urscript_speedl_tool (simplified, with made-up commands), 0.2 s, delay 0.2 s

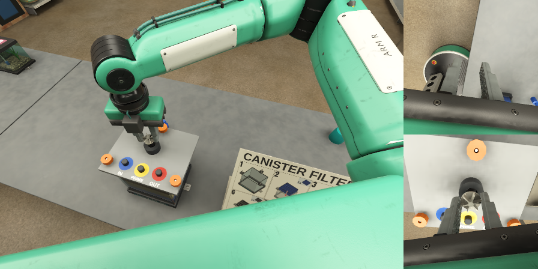R -135 400 264, 1 100 0, 100 -1 -4, 29. L -558 320 172, 0 100 -1, 30 1 95, 28. Base. Camera 637, 0 83 56, 100 0 0

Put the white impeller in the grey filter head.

right: speedl(in_tool([0.000, 0.002, 0.001, 0.00, 0.00, 0.00]), a=5)
right: rq_move(194)
left: speedl(in_tool([0.000, 0.000, 0.000, 0.00, 0.00, 0.00]), a=5)
left: rq_move(190)
set_base([0.000, 0.000, 0.00])
